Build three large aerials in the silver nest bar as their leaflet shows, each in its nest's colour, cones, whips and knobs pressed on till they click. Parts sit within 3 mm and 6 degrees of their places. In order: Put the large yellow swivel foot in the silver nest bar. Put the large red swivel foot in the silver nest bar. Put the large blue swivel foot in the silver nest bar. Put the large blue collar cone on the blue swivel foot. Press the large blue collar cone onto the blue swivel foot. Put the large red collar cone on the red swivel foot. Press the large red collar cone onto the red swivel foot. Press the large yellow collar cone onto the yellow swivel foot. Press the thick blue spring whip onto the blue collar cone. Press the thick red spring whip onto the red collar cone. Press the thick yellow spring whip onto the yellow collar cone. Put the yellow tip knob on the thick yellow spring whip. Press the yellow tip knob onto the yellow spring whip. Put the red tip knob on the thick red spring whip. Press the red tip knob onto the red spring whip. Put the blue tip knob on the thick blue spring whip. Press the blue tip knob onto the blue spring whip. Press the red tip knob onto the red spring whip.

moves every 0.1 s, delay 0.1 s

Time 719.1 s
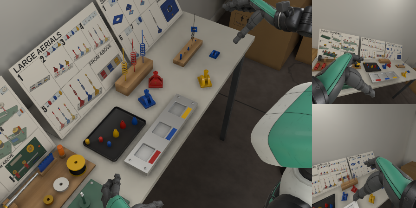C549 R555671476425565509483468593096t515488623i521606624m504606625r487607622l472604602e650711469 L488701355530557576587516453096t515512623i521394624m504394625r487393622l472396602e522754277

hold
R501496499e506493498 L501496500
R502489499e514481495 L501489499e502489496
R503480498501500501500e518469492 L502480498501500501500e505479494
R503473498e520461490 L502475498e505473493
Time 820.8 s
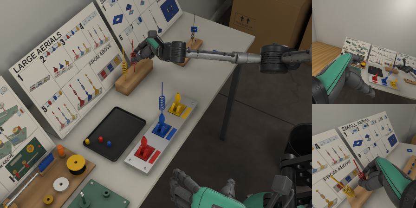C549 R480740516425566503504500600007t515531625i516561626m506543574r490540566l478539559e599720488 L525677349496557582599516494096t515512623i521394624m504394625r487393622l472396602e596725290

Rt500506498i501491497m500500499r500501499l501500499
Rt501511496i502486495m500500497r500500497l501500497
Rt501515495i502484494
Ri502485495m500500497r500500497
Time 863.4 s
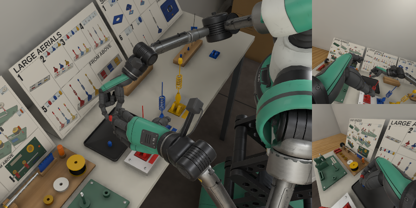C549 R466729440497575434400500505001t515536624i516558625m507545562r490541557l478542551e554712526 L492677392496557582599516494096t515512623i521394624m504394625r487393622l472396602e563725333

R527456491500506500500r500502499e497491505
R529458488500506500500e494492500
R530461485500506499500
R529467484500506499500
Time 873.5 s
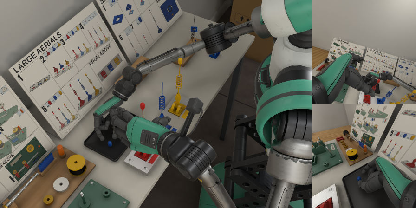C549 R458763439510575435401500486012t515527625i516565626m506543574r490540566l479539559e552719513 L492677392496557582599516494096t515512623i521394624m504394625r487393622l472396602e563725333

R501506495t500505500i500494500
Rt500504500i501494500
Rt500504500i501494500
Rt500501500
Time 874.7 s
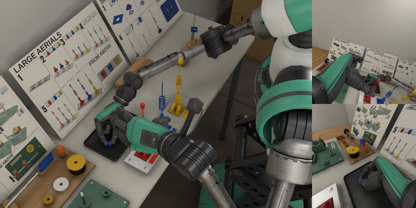C549 R458765438510575435401500486002t515534624i516556626m506544569r490540561l479540555e552720512 L492677392496557582599516494096t515512623i521394624m504394625r487393622l472396602e563725333

R502482500m500500497r500501498e499493510
R508474502l500501499
R514468504500499500500
R520462507500498500500t501508498i501493498r500502499
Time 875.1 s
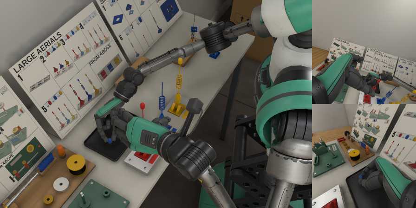C549 R460759438509575435401500486002t515533625i516557626m507544566r490540559l479540553e552718516 L492677392496557582599516494096t515512623i521394624m504394625r487393622l472396602e563725333

R524457508499496500500t501509497i501492497m500501500
R526455509499495499500t501510497i501490497m500501499r500501499l500501499
R526455510500495499500t501511496i501489496m500501498r499501498
R526455510500495500500t501512496i502488496l500501498
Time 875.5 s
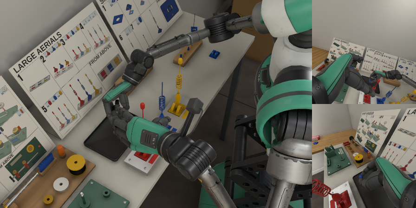C549 R471739442512575435402500481002t515534624i516556626m507545565r490542558l478541553e557713529 L492677392496557582599516494096t515512623i521394624m504394625r487393622l472396602e563725333

R527456510499495500500t501513496i502487495e508484523
R528456511499494499500m500500499
R529457511499494499500
R530457510500495499500
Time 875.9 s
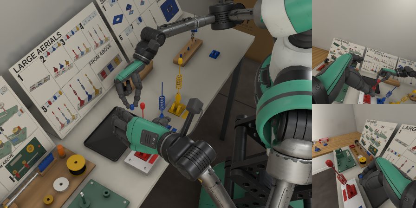C549 R482721446516575436403500475002t515534624i516556626m507545563r490543556l478542551e561707538 L492677392496557582599516494096t515512623i521394624m504394625r487393622l472396602e563725333

R532459510500496499500
R531464509500496500500
R528470508
R523476506499498499500
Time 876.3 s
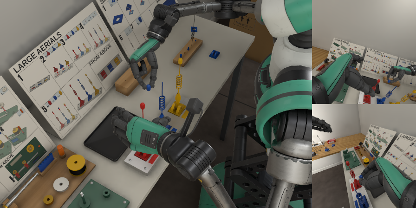C549 R495705450519575437405499470002t515534624i516556626m507545563r490543556l478542551e565701545 L492677392496557582599516494096t515512623i521394624m504394625r487393622l472396602e563725333

R519483504
R513493502
R507501502t502510497i502491497r500501499
R503503501t502506498i501495498r500501500
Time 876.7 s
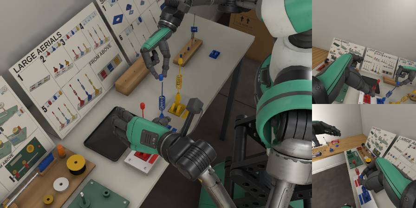C549 R502700452520575437405500469002t515534624i516556626m507545563r490543556l478542551e568700547 L492677392496557582599516494096t515512623i521394624m504394625r487393622l472396602e563725333

R501502500m500500501r500500501l501499501
Rt501506498m500499502r500499502l501499502
hold
hold
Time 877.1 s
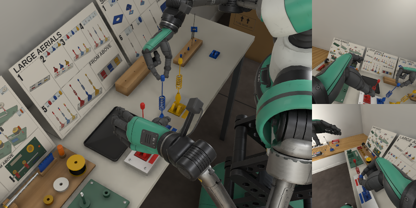C549 R503701452521575437405500469003t516533624i516557625m507545564r490543557l479541552e569700548 L492677392496557582599516494096t515512623i521394624m504394625r487393622l472396602e563725333

R500501501499500502500
R500503501499500503500
R501503501499500503500
R501503501498500503500
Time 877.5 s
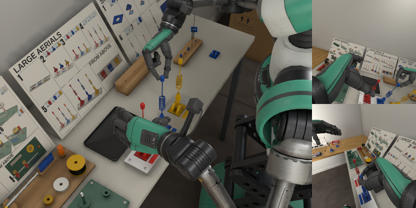C549 R503702452518574436405497469002t516533624i516557625m507544565r490542558l479541553e570701548 L492677392496557582599516494096t515512623i521394624m504394625r487393622l472396602e563725333

R500503501
R500503500
R500504500
R500505500
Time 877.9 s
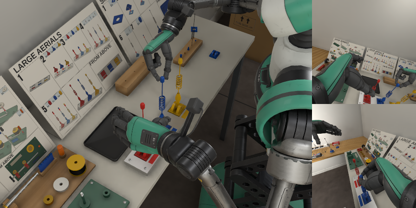C549 R503703452517574435405495469002t516533624i516557625m507544565r490542558l479541553e572702549 L492677392496557582599516494096t515512623i521394624m504394625r487393622l472396602e563725333

R501506500
R501506500
R500504500
hold
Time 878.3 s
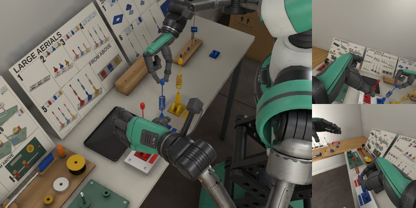C549 R503705452517574435405494469002t516534624i516557625m507544565r490542558l479541553e573702549 L492677392496557582599516494096t515512623i521394624m504394625r487393622l472396602e563725333

R500501500t500507498i501493498m500500501
Rt499508498i501492498
Rt499510498i501490497m500501499r500500499l500500499
Rt500511497i502489496m500501498l500501499
Rt500509498i501491497
Rt500503499i500497499m500499501l500500501
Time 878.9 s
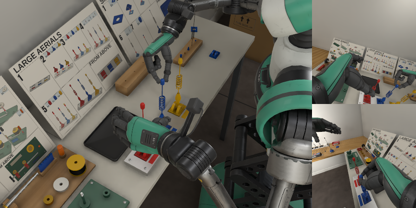C549 R503705452517574435405494469002t516534624i516556626m507545564r490542557l478541552e573703549 L492677392496557582599516494096t515512623i521394624m504394625r487393622l472396602e563725333

Rt500499500i500501500m500499501r500500501
R500500501t500498500i500502500m500499501
Rt500498500i500502500m500500501
R500496499t500498500i500503500
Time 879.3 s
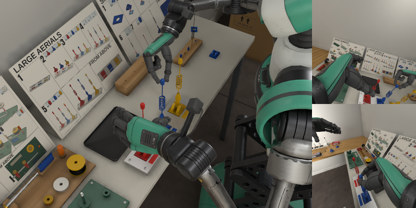C549 R503705452517574435405495469005t516532625i516558626m507544565r490542558l478541553e573702549 L492677392496557582599516494096t515512623i521394624m504394625r487393622l472396602e563725333

R501491498t500498500
R501489498t499499500i499504500m500500502r500500502l501499502
R501489498t499501500m500498504r500498503l501498503
R501493498t499501500m500499504r500498504l500499502
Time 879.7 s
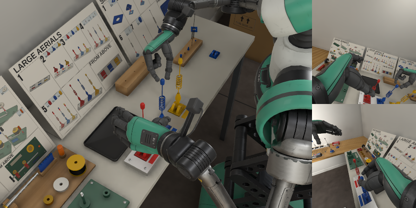C549 R503701452517574435405495469008t515530625i515562626m507544568r490542560l479540555e571701548 L492677392496557582599516494096t515512623i521394624m504394625r487393622l472396602e563725333

Rm500499504r500500502l500500502
Rr500500502l500500502
Rt500504500i501496500m499501504r500500504l501499504
Rt500506500i501494500
Ri501494500
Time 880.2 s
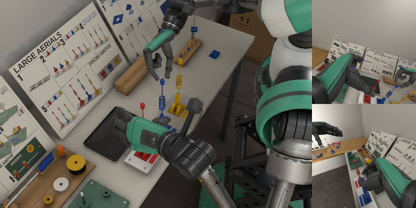C549 R503701451517574435405495469006t515532625i515562626m507543572r490541564l478539558e571701548 L492677392496557582599516494096t515512623i521394624m504394625r487393622l472396602e563725333

Rt500505500i500494500
Rt500505500i501494500
Rt500505500i501494500
hold
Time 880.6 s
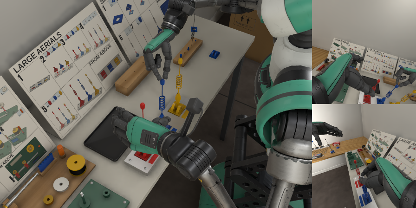C549 R503701451517574435405495469000t515539625i517554626m506544574r490540566l479539560e571701548 L492677392496557582599516494096t515512623i521394624m504394625r487393622l472396602e563725333

R500503500t500506498i501493498m500500499l500501499
R500506500t500505498m500500497r500500497l500500498
R500508500l501500497
R500510500t500507498i501492497m500500497r500500497l501500497
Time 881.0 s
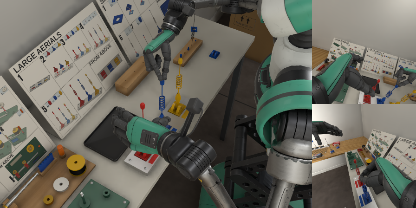C549 R503702451517574435405494469000t516541624i517552626m506544573r490541565l479539559e571702548 L492677392496557582599516494096t515512623i521394624m504394625r487393622l472396602e563725333

R500512500t500513496i502486495m501500497r500500497
R500514500t500516494i503483493m501500497r500500497l500500498
Rm500500497r500500497l500500498
R500513500t498507498i501493498m500500497r500500497l500501498
